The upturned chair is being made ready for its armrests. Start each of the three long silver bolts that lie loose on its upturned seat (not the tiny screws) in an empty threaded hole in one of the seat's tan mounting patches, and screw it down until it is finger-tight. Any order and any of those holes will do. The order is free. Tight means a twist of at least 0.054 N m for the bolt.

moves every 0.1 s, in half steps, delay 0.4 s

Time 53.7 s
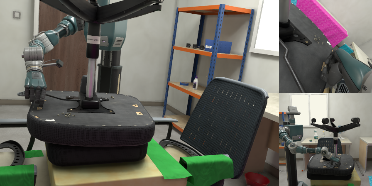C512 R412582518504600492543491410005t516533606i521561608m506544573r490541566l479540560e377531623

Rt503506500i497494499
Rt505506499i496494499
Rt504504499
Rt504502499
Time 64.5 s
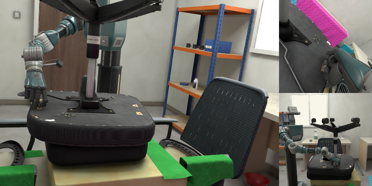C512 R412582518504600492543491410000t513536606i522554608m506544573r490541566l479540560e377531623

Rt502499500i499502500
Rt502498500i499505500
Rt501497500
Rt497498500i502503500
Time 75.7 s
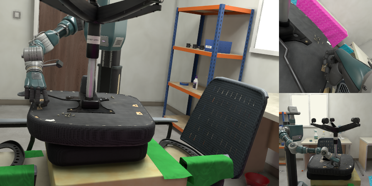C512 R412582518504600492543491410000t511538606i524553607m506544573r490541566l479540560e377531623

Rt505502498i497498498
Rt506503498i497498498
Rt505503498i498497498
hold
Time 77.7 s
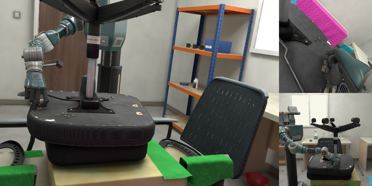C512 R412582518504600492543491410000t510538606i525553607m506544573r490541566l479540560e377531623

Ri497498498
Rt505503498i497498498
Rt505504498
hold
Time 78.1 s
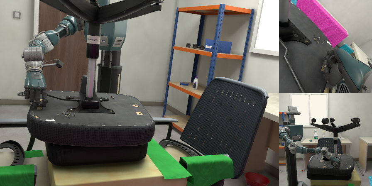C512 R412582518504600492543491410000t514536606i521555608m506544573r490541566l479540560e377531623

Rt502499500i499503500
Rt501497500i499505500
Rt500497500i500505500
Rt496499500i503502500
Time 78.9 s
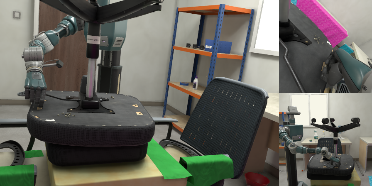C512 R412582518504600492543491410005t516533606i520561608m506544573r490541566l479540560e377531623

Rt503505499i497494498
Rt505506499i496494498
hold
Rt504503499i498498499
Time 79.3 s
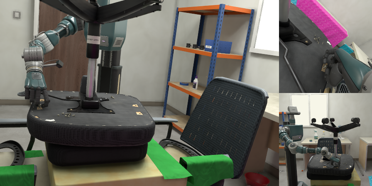C512 R412582518504600492543491410000t508536606i527555608m506544573r490541566l479540560e377531623

Ri498498499
Rt504502499i497498499
Rt505502499i497498499
Rt506502498i497498498
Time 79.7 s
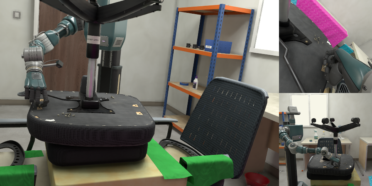C512 R412582518504600492543491410000t511538606i524553607m506544573r490541566l479540560e377531623

Rt506503498i497498498
Rt505503498
Rt504504498
Rt502499500i499501500
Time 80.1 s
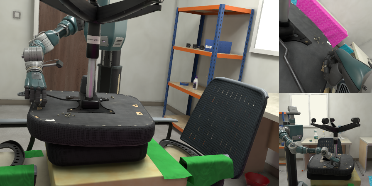C512 R412582518504600492543491410000t514536606i521555608m506544573r490541566l479540560e377531623

Rt502498499i500504500
Rt501497500i499505500
Rt498498500i502504500
Rt494500500i506501500
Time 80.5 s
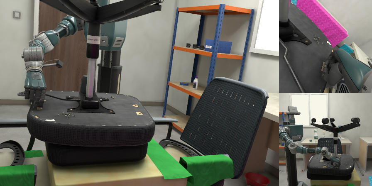C512 R412582518504600492543491410000t517535606i519556608m506544573r490541566l479540560e377531623

Rt491502500i509497500
Rt491502500i507496500
Rt496503500i503495500
Rt501505500i499495499
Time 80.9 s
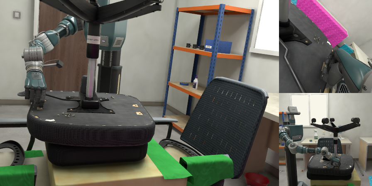C512 R412582518504600492543491410005t516533606i521561608m506544573r490541566l479540560e377531623

Rt504506499i496494498
Rt505505499i496495498
Rt504503499
Ri498498499
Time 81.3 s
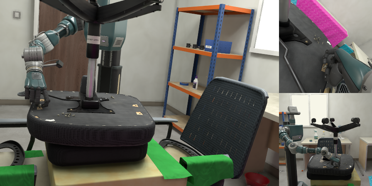C512 R412582518504600492543491410000t509536606i527555608m506544573r490541566l479540560e377531623

Rt504502499i498498499
Rt505502498i497498498
Rt506502498i497498498
Ri497498498
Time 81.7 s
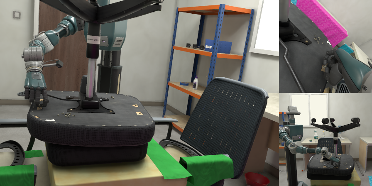C512 R412582518504600492543491410000t511538606i524553608m506544573r490541566l479540560e377531623

Rt505503498
hold
Rt503499500i499501500
Rt502498500i498503500
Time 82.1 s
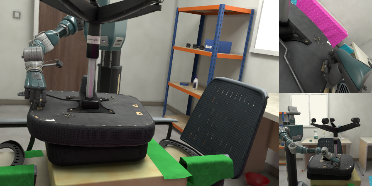C512 R412582518504600492543491410000t515536606i521555608m506544573r490541566l479540560e377531623

Rt502497500i499505500
Rt499498500i500504500
Rt495499500i504502500
Rt491501500i507499500
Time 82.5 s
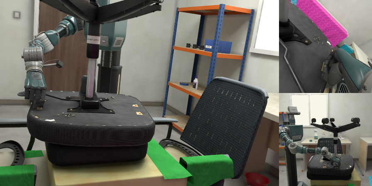C512 R412582518504600492543491410002t518534606i518558608m506544573r490541566l479540560e377531623

Rt491502500i509496500
Rt494503500i505496500
Rt499504499i501495499
Rt503506499i497494499
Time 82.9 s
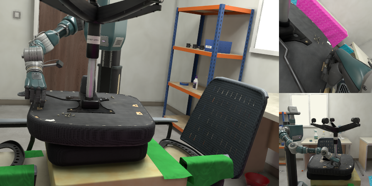C512 R412582518504600492543491410005t514533606i522560608m506544573r490541566l479540560e377531623

Rt505506498i496494498
Rt504504500
Rt504503499
Rt504502499i497498499
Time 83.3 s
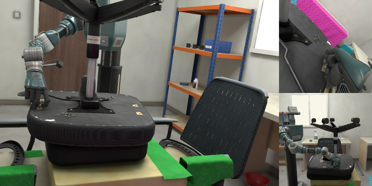C512 R412582518504600492543491410000t509537606i526554607m506544573r490541566l479540560e377531623

Rt505502499
Rt505502498i496498498
Rt505502498i497498498
Rt505503498i497498498
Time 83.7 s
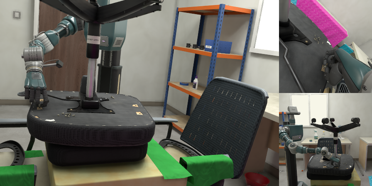C512 R412582518504600492543491410000t512537606i523554608m506544573r490541566l479540560e377531623

Rt505504498
hold
Rt502499500i500502500
Rt502497500i500505500
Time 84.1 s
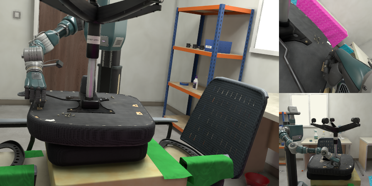C512 R412582518504600492543491410000t515536606i519555608m506544573r490541566l479540560e377531623

Rt501497500
Rt497499500i502503500
Rt493500500i506500500
Rt490502500i508497500
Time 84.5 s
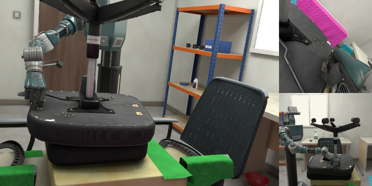C512 R412582518504600492543491410002t518534606i519558608m506544573r490541566l479540560e377531623

Rt492502500i506496500
Rt497503500i503495500
Rt502505499i499494499
Rt504506499i496493498
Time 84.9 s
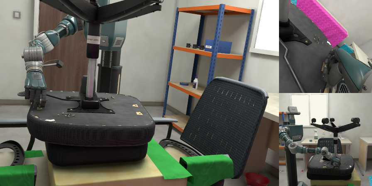C512 R412582518504600492543491410003t510534606i526559608m506544573r490541566l479540560e377531623

Rt504505499
Rt504503499i497498499
hold
Rt505502498i498498498
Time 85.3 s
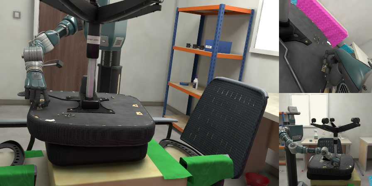C512 R412582518504600492543491410000t510537606i526553607m506544573r490541566l479540560e377531623

Rt505502498i497498498
Rt506502498i497498498
Ri497498498
Rt505503498
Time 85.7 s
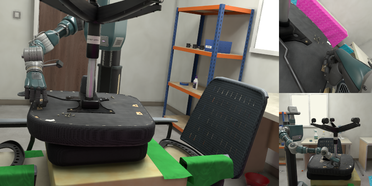C512 R412582518504600492543491410000t512537606i523554608m506544573r490541566l479540560e377531623

hold
Rt502499500i499501500
Rt502498500i499504500
Rt502497500i499505500
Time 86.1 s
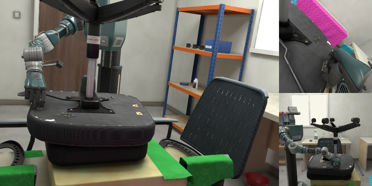C512 R412582518504600492543491410000t516535606i519555608m506544573r490541566l479540560e377531623

R501500503t499498500i501504500
Rt494500500i505501500
Rt491501500i508498500
Rt491502500i508496500
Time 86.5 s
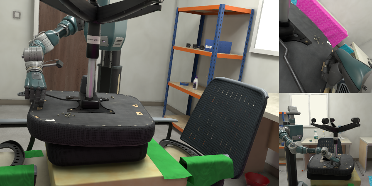C512 R412582518504600492543491410004t519533606i518560608m506544573r490541566l479540560e377531623

Rt495503500i504496500
Rt500504500i500495499
Rt503506499i496494498
Rt504506499i496494498
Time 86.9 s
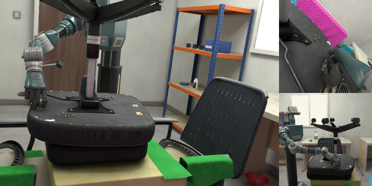C512 R412582518504600492543491410003t510534606i526559608m506544573r490541566l479540560e377531623

Rt504503499
Ri498497499
Rt504502499i497498499
Rt505502499
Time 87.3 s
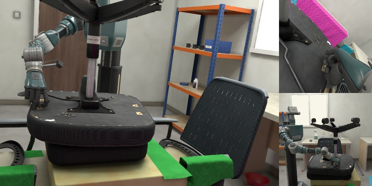C512 R412582518504600492543491410000t510538606i525553607m506544573r490541566l479540560e377531623

Rt505502498i497498498
Rt505502498i497498498
Rt505503498
Rt505503498
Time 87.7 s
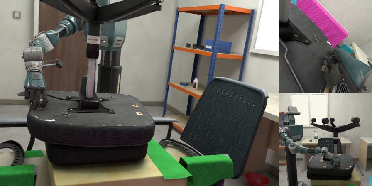C512 R412582518504600492543491410000t512537606i523554608m506544573r490541566l479540560e377531623

hold
Rt502499500i499502500
Rt501497500i499505500
Rt500497500
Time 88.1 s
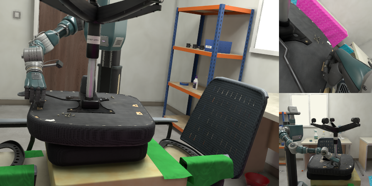C512 R412582518504600492543491410000t516536606i519556608m506544573r490541566l479540560e377531623

Rt496498500i503502500
Rt492500500i507499500
Rt490502500i509497499
Rt493503500i506496499
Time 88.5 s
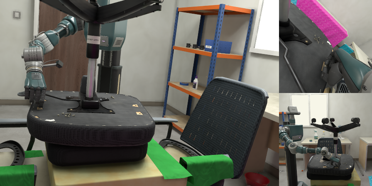C512 R412582518504600492543491410004t518533606i518560608m506544573r490541566l479540560e377531623

Rt498504500i501495499
Rt503505499i497494499
Rt505506499i496494499
hold
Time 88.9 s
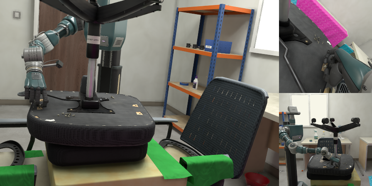C512 R412582518504600492543491410002t508534606i527558608m506544573r490541566l479540560e377531623

Rt504503499
Rt504502499i498498499
Ri497498498
Rt505502498i497498498
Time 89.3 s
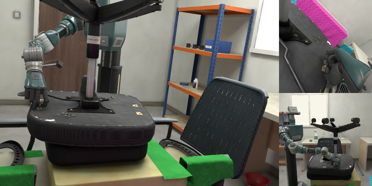C512 R412582518504600492543491410000t510538606i525553608m506544573r490541566l479540560e377531623

Rt505502498i496498498
Rt506502498
hold
Rt504504498
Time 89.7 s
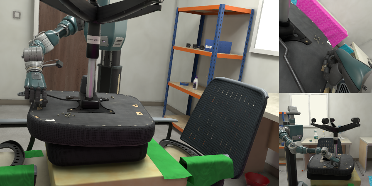C512 R412582518504600492543491410000t513537606i522555608m506544573r490541566l479540560e377531623

Rt502499500i499501500
Rt502498500i499504500
Rt501497500i499505500
Rt498498500i502503500
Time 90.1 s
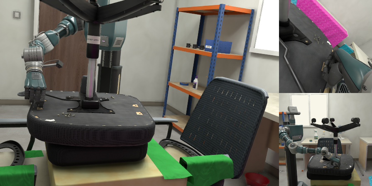C512 R412582518504600492543491410000t517536606i519556608m506544573r490541566l479540560e377531623

Rt494500500i506501500
Rt491501500i509498499
Rt491502500i507497499
Rt495503500i503495500
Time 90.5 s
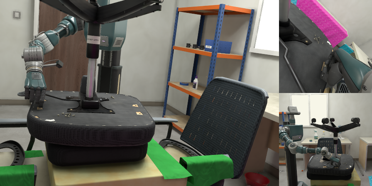C512 R412582518504600492543491410004t518533606i519560608m506544573r490541566l479540560e377531623

Rt501505500i499494500
Rt504506499i496493499
Rt505505499
hold
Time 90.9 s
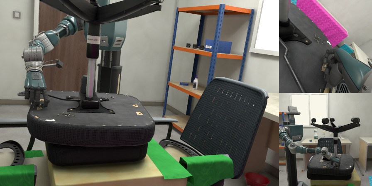C512 R412582518504600492543491410001t508535606i527557608m506544573r490541566l479540560e377531623

Rt504502499i498498498
Ri497498498
Rt505502498
Rt505502498i496498498
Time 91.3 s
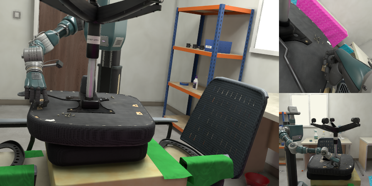C512 R412582518504600492543491410000t511538606i525553608m506544573r490541566l479540560e377531623

Rt506502498
hold
Rt504503498i499497498
Rt502499500i499501500
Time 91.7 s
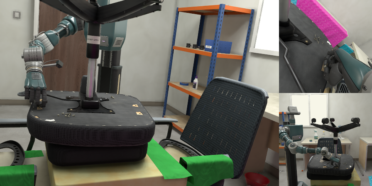C512 R412582518504600492543491410000t513536606i522555608m506544573r490541566l479540560e377531623

Rt502498500i499503500
Rt501497500i499505500
Rt500498500i501504500
Rt495499500i504502500
